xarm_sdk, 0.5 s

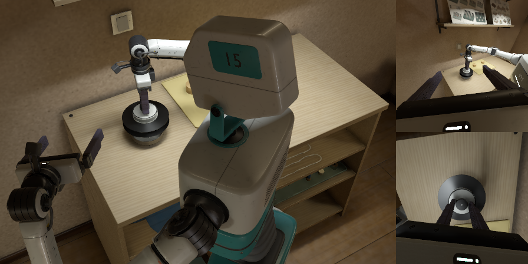R 517 -301 966, 1 1 -100, 64 -77 0, 43. L 389 196 1315, 35 -89 -30, -89 -42 18, 128. Base. Camera -222 757 2114, 31 -63 -71, -90 -44 -1
right.set_servo_cartesian([516.8, -301.2, 966.0, -180.0, -0.5, 39.7])
right.set_gripper_position(284)
left.set_servo_cartesian([389.2, 196.3, 1315.5, 148.8, -69.4, -35.3])
left.set_gripper_position(850)
base.move(0.0, 0.0, 0.0)

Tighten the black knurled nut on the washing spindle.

right.set_servo_cartesian([516.8, -301.2, 966.0, -180.3, -0.1, 104.8])
left.set_servo_cartesian([389.1, 196.3, 1315.5, 148.8, -69.4, -35.3])
base.move(-0.1, 0.0, 0.0)
